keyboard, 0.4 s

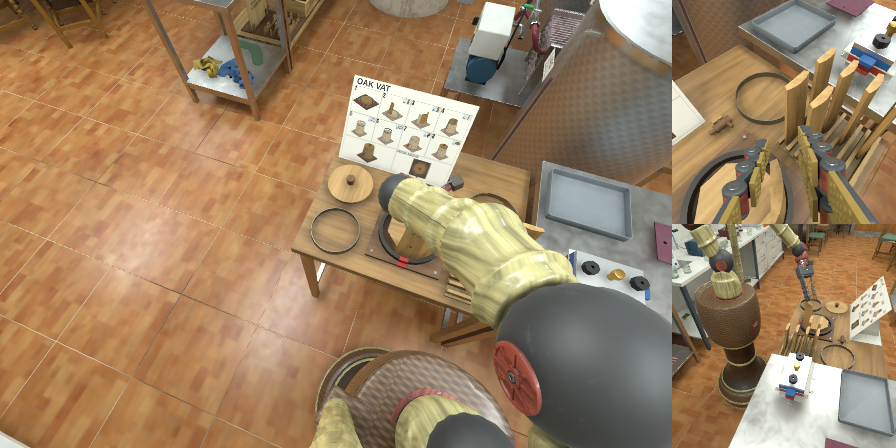R 307 710 372, 66 72 21, 38 -8 -92, 31. Base. Camera 1759, 0 90 44, 100 0 0

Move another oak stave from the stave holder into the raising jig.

> d54 r29 s7 k1 e17
